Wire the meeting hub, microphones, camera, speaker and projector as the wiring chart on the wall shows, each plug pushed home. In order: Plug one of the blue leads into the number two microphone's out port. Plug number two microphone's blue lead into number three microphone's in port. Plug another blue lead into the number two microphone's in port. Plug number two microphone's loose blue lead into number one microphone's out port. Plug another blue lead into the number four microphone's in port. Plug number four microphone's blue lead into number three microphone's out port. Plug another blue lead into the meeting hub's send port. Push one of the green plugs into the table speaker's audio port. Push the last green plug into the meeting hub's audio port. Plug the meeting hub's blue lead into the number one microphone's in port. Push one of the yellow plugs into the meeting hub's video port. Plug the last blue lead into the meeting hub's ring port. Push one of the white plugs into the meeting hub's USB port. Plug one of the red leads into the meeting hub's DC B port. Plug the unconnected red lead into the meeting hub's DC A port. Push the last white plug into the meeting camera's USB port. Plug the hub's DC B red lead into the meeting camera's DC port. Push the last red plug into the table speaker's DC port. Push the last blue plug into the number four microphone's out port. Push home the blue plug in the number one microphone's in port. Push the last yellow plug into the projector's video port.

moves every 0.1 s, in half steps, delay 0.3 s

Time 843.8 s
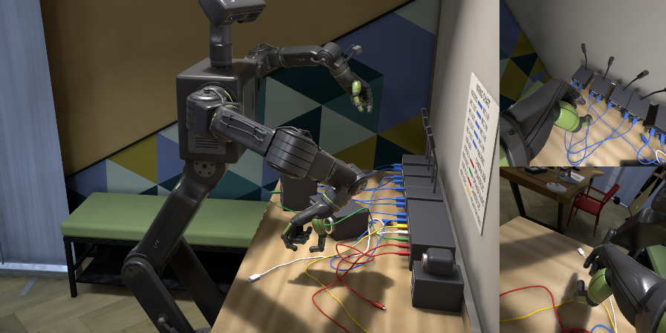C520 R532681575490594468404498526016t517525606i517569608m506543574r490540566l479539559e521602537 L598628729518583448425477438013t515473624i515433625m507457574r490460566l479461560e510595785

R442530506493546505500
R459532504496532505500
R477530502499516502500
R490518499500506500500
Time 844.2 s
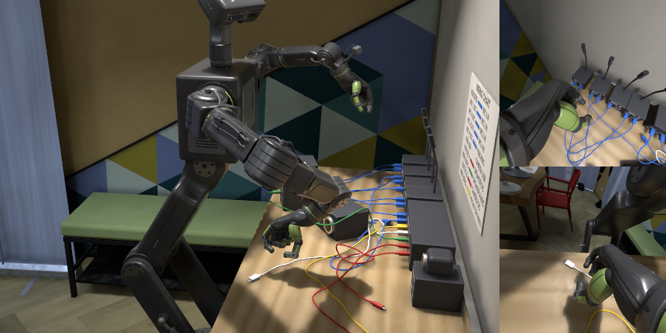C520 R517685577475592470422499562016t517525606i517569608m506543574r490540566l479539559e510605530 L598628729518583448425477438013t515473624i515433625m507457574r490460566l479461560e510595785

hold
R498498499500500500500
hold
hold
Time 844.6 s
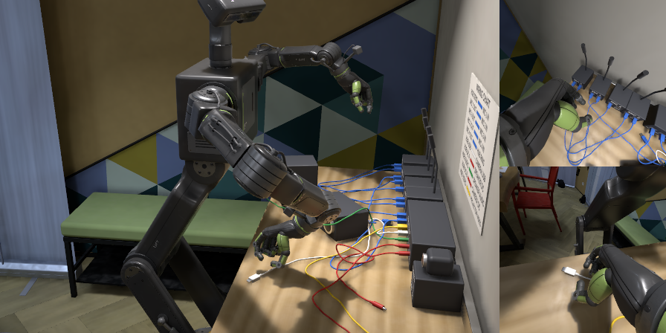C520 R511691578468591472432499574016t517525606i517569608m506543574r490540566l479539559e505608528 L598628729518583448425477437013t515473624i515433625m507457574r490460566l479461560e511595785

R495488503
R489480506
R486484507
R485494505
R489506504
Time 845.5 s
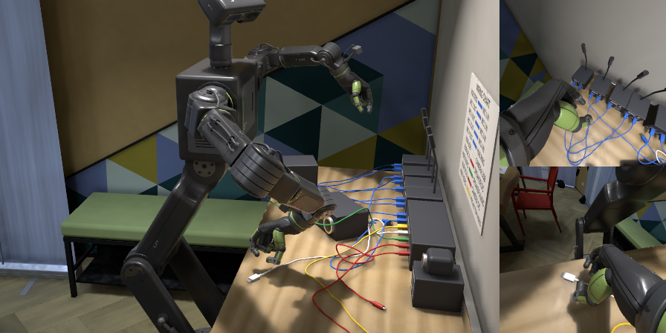C520 R508689580468591472432499574016t517525606i517569608m506543574r490540566l479539559e504607528 L598628729518583448425477438013t515473624i515433625m507457574r490460566l479461560e511595785

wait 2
R487508494i500499500
R476518485500496500500
R469528481502494501500
R472534484
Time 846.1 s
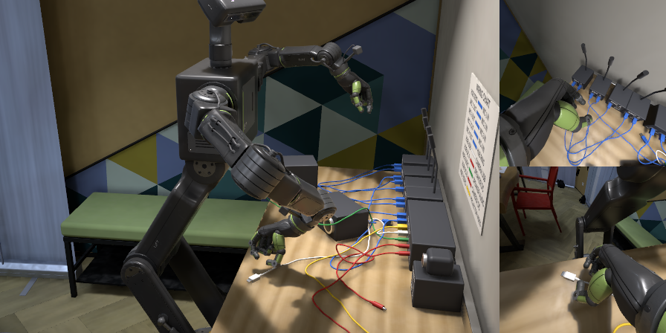C520 R508691580468591472432499574016t517525606i517569608m506543574r490540566l479539559e504608528 L598628729518583448425477437013t515473624i515433625m507457574r490460566l479461560e510595785

R481534489500498500500
R491526495
R498522499
R500518500
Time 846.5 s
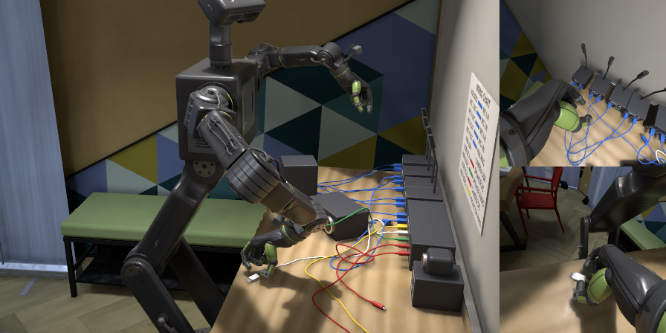C520 R502697576468591472431498572016t517525606i517568608m506543574r490540566l479539559e502610527 L598628729518583448425477438013t515473624i515433625m507457574r490460566l479461560e510595785

R498510499
Rt499500501
hold
Ri500501500
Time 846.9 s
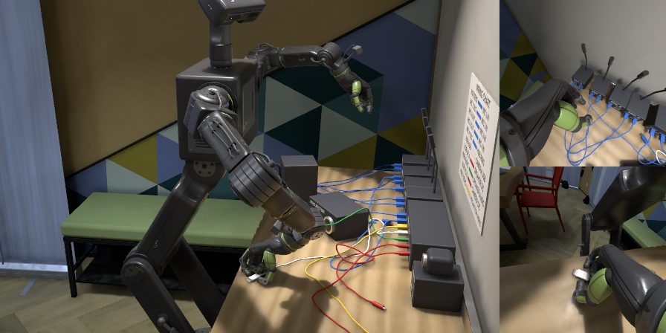C520 R502701576468590471430498572015t518525606i517568608m506543574r490540566l479539559e503613528 L598628729518583448425477437013t515473624i515433625m507457574r490460566l479461560e510595785

hold
Rt498500502
hold
Ri499500501
Rt498504501i500496500
R496504499t499504501
Ri500495500
Ri500495500
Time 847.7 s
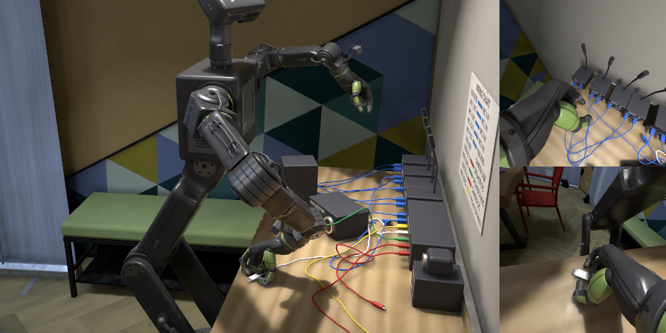C520 R502701576469591471430499572015t518526606i517569607m506543574r490540566l479539559e503613528 L598628729518583448425477438013t515473624i515433625m507457574r490460566l479461560e510595785

Rt499503500
Ri501495500
Rt499498500i501495500
hold
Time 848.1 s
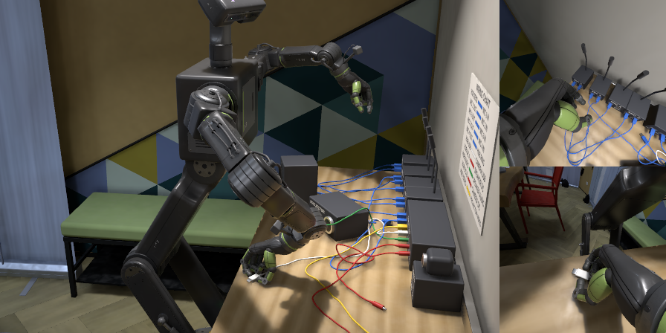C520 R502701576469591471430499572010t519528606i518563608m506543574r490540566l479539559e503613528 L598628729518583448425477437013t515473624i515433625m507457574r490460566l479461560e510595785

Rt499502500i500499499
Rt500510498i501494497m500500498r500500497l500500498
Rt501516494i502489493m500500497
R498502499t501516493i503486492m500500497r500500497l501500497
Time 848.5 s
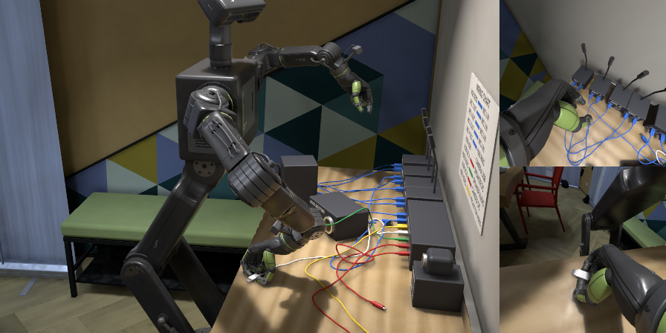C520 R502701576469591472430498572008t518528605i519558607m506543574r490540566l479539559e503613528 L598628729518583448425477438013t515473624i515433625m507457574r490460566l479461560e511595785

Rt501517492i503484491m500500497r500500497
Rm500500497r500500497l501501497
R497502500m500500497r500500497
Rt500516491m500500497r500500497l500500498
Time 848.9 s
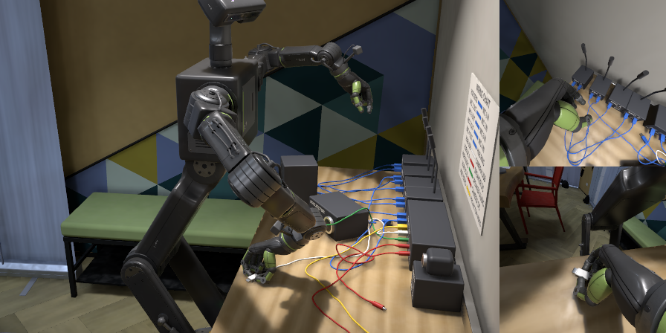C520 R502701576468591472430498572005t519532606i518559607m506544571r490540563l479539557e503613528 L598628729518583448425477438013t515473624i515433625m507457574r490460566l479461560e511595785

Rm500500497r500500497l500500498
hold
Rm500500497r499501498l500501498
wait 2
Rm500501498r500501499l500501499
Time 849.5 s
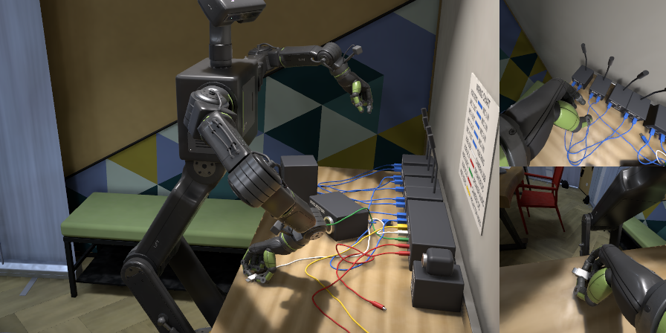C520 R502701576468591472430498572005t519532606i518559608m507544565r490540558l479540553e503613528 L598628729518583448425477437013t515473624i515433625m507457574r490460566l479461560e511595785

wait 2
R500486500500496500500r500502499
R506466500501490498500
R520444499501478498500t499514492i503485490
R531434498501464498500t499509495i502488494m500501500l500501499
R541436496501452498500t499507496i502490495
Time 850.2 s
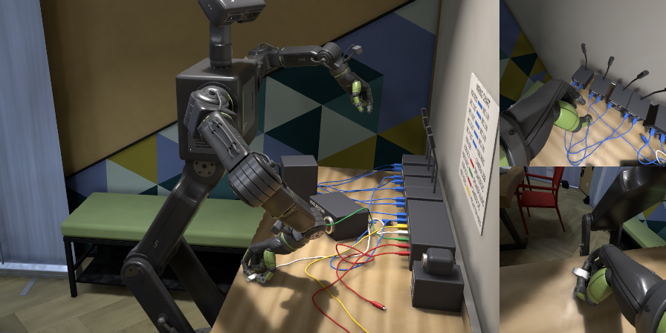C520 R502700576469591471429498571005t519532606i518560608m507545562r490542556l478541551e503613528 L598628729518583448425477437013t515473624i515433625m507457574r490460566l479461560e511595785

R545444494501446498500t500509495i501489493
R549454495501444498500t501510494i503487492e556476530
R552462495500444500500t500509495i502488493e558478534
R558470494498444499500t500508496i502489494e556478536
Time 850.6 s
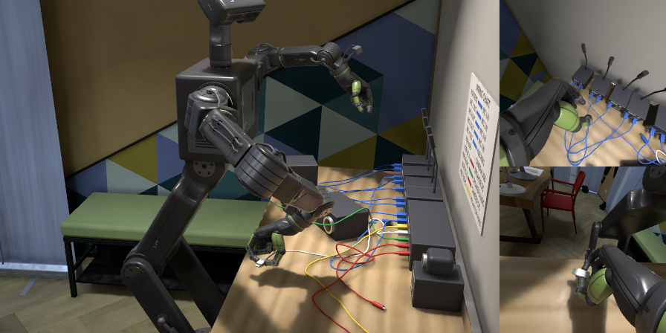C520 R509688575478591466414498551005t518532606i518560609m507545562r490543556l478542550e507607529 L598628729518583448425477437013t515473624i515433625m507457574r490460566l479461560e511595785

R562476493500444497500t500506497i500491495
R566480494500444497500
R572486493498444499500l500499501
R577494493498444499500
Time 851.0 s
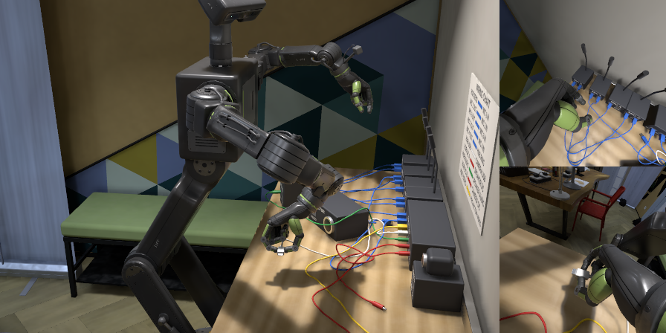C520 R521680574494592461401499512005t518533606i520560609m507546562r490543556l478542550e519602536 L598629729518583448425477437013t515473624i515433625m507457574r490460566l479461560e510594785

R579498494498444499500
R579502492500444497500t500507496i501490494
R574504490500444497500t501509495i502488493
R571508488498444499500t500507496i502490494
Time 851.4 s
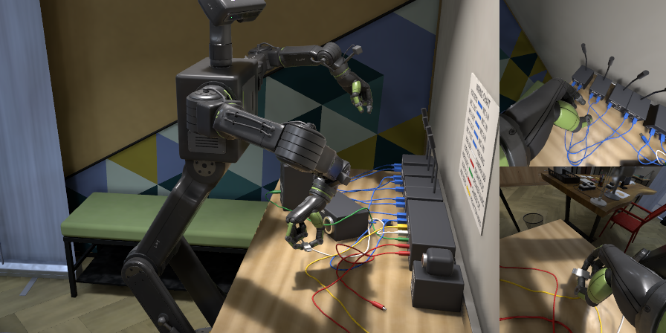C520 R538677572512592462404500471005t518532606i519560609m507546562r490543556l478542551e528599543 L598628729518583448425477437013t515473624i515433625m507457574r490460566l479461560e510595785

R567510487497446500500t500509495i502488493
R563514483497448500500t500510494i502487492
R558516482497446500500t501512493i503485491e506488508
R557522480494446500500t501514492i504484490e506490505
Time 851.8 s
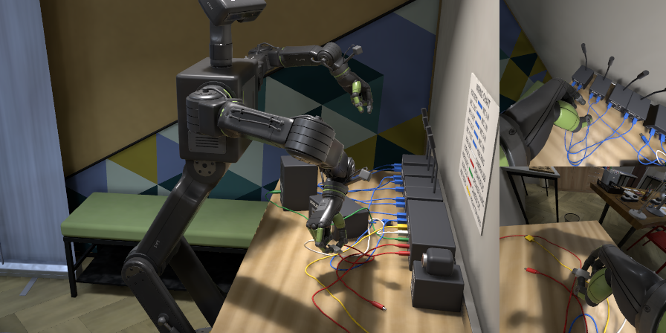C520 R555678571527591469425500434005t518532606i518560608m507546562r490543556l478541551e533597548 L598628729518583448425477438013t515473624i515433625m507457574r490460566l479461560e510594785

R554530481494448500500t501515491i504483489e497508497 Le498498499
R548540481496454499500e488534487
R540548482497464500500e483548483
R526542488498480499500e493544496
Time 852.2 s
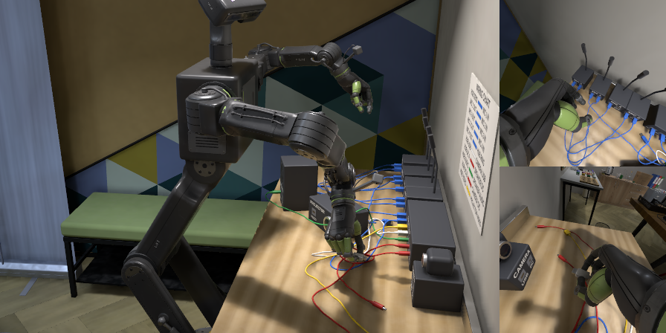C520 R569682568536591479455497411005t519532606i519560608m507546562r490543556l478541551e534595550 L598628729518583448425477438013t515473624i515433625m507457574r490460566l479461560e510595785

R514534493498492499500
R504518498501498498500t500514492i503484490
Rt500509495i503488493l501501499
Rt499506497i501491495
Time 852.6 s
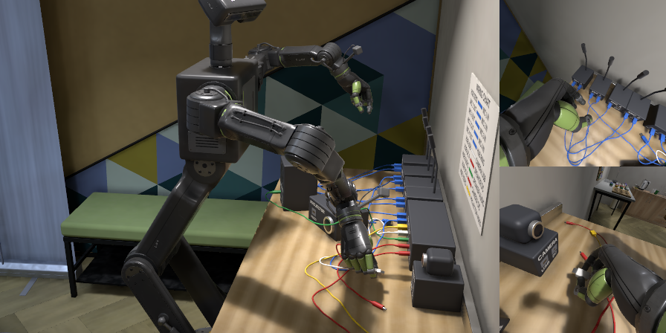C520 R579691565540591487480495402005t519532606i518560608m507546562r490543556l478541551e532603548 L598628729518583448425477437013t515473624i515433625m507457574r490460566l479461560e510595785

hold
R497498497500500500500t500506497
Ri502491495l500500501
hold
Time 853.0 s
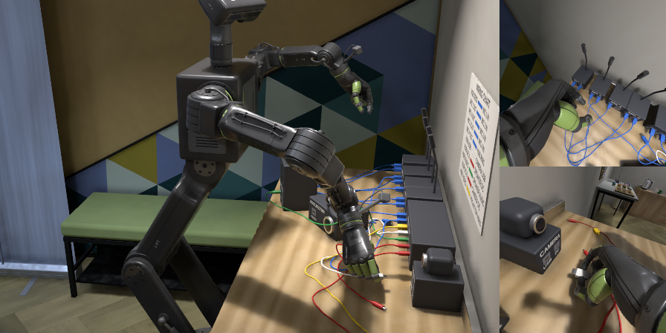C520 R580694565541590488481495402005t518532606i520560609m507546562r490543556l478542550e532605548 L598628729518583448425477438013t515473624i515433625m507457574r490460566l479461560e510594785

hold
R510498495500498500500t501510494i503487492m500499501l500499500
R522496493497496500500t501513493i503485491
R533496489497496500500t501514493i502484490
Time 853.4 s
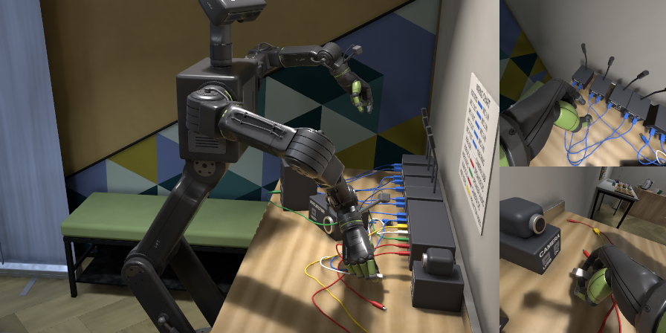C520 R579694565541590488482495402005t518532607i518560608m507546562r490543556l478542551e532605548 L598628729518583448425477437013t515473624i515433625m507457574r490460566l479461560e510594785

R540496487496494502500
R540494487
R535494490497496500500
R528496492
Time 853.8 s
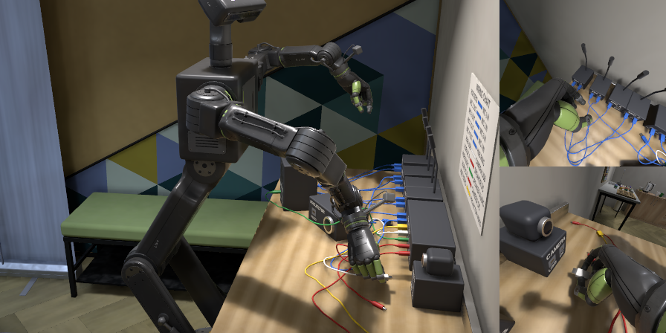C520 R584694563541590487484494402005t518532607i518560608m507545563r490543556l478542551e533604549 L598628729518583448425477437013t515473624i515433625m507457574r490460566l479461560e510594785

R519498493
R510498495
hold
hold
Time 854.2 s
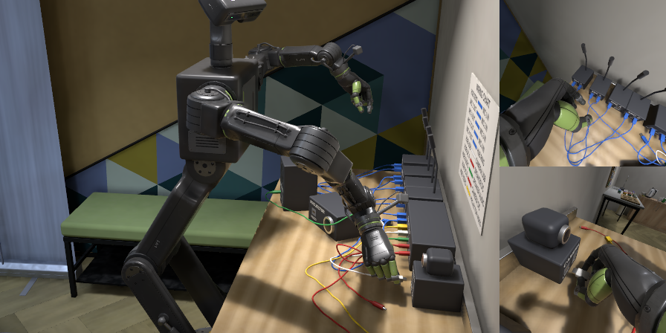C520 R592693561540591486487491401005t519532607i518559608m507545563r490543556l478541551e535604552 L598628729518583448425477438013t515473624i515433625m507457574r490460566l479461560e510594785

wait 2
R498500499
R500500500
R503500500
R506498500
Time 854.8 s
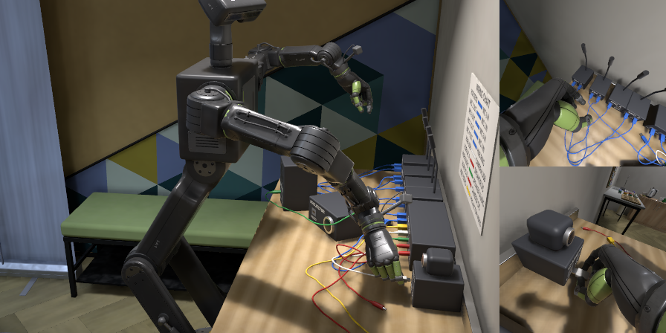C520 R593693561540590487487491401005t519532607i518559608m507545563r490543556l478541551e536605552 L598628729518583448425477438013t515473624i515433625m507457574r490460566l479461560e510594785

R505498497
R505498497
R507496495t501518490i504481488m500500499
Rt502521487i505479485
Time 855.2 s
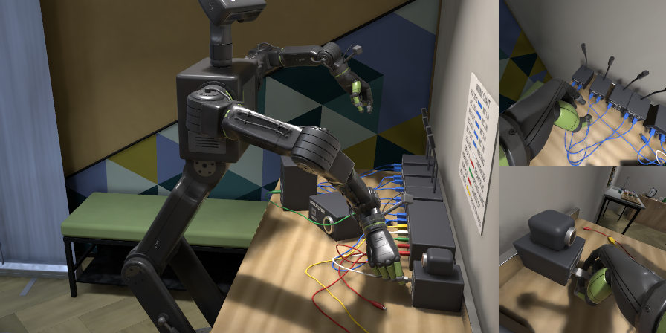C520 R594693561540590486487491401005t519532607i518559608m507545563r490543556l478541551e536605553 L598628729518583448425477437013t515473624i515433625m507457574r490460566l479461560e510594785

R507496495t503524485i506476483
Rt503526482i506474480
R507496498t504529480i507472478
Rt504530478i507471476
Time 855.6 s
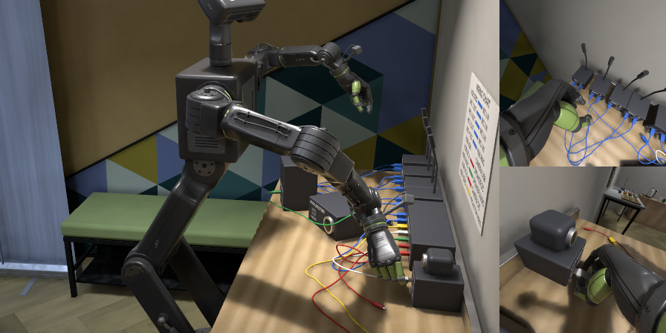C520 R595693561540591486486491401005t518532607i518560608m507545563r490543556l478541551e536605553 L598628729518583448425477438013t515473624i515433625m507457574r490460566l479461560e510594785

hold
hold
hold
R500498500500500500500
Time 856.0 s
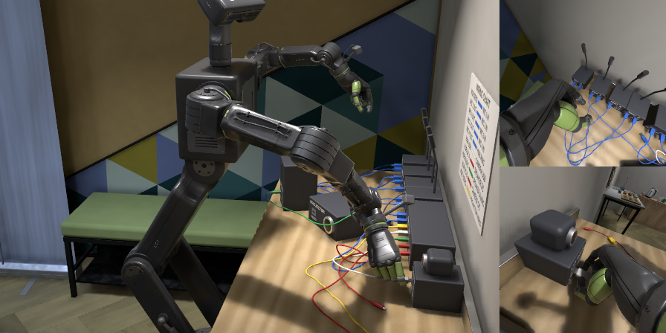C520 R595693560540591486486491401004t518533607i518560609m507545562r490543556l478541551e536605553 L598628729518583448425477438013t515473624i515433625m507457574r490460566l479461560e510594785

R494500500
R489502501
R486502501t503527480i507471477
R487500499t503524484i506474481m500501499r499501499l500501499
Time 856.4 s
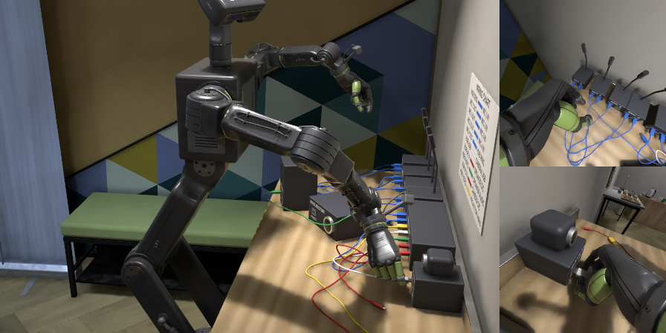C520 R595693561540591486486491401004t518533607i518560609m507545562r490543556l478541551e536605553 L598628729518583448425477437013t515473624i515433625m507457574r490460566l479461560e510594785

Rt502520487i505477484m500501498r499501498
R496498499t501516490i504481488
Rt501514492i504483490
Rm500500501r500500501
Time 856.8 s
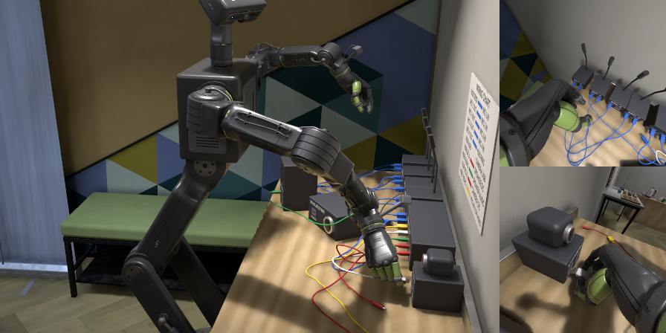C520 R593694561540591486486491401004t519533607i518560609m507545562r490544555l478542550e536605552 L598628729518583448425477437013t515473624i515433625m507457574r490460566l479461560e510594785

hold
R498498499501502498500
hold
R498498499500500500500
hold
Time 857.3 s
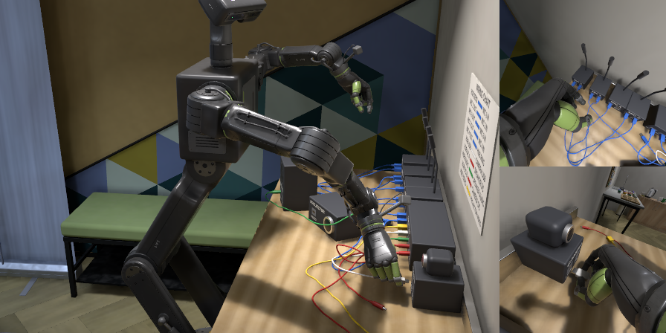C520 R593694561540591486486491401005t519532607i518559609m507546561r489544555l477542550e536605552 L598628729518583448425477437013t515473624i515433625m507457574r490460566l479461560e510594785

hold
R501496498
R507494498t501515491m500500501r500499500l501499501
hold
hold
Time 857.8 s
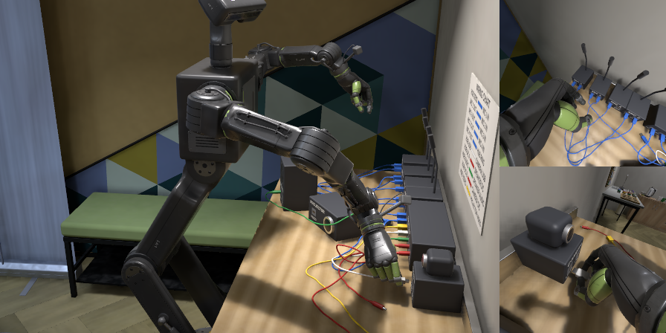C520 R593694561540591486486491401005t519532607i518559609m507546562r489544555l477542550e536605552 L598628729518583448425477438013t515473624i515433625m507457574r490460566l479461560e510594785

R501498498
R504498498
R505498497
R504498495
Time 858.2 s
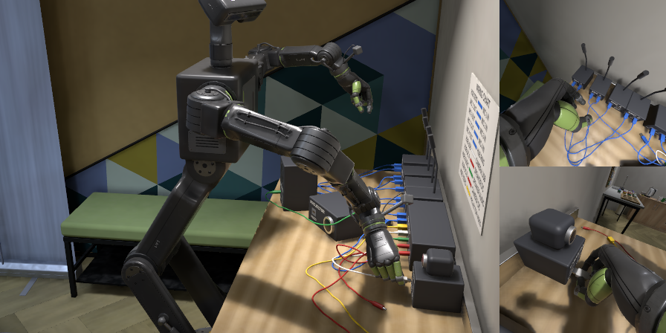C520 R594693561540591486486491401005t519532607i518559609m507546562r490543556l478541551e536605553 L598628729518583448425477438013t515473624i515433625m507457574r490460566l479461560e510594785

R507498495t501518489i504481487
Rt502521487i505479485
R507496495t503524485i506476483
Rt503526482i506474480
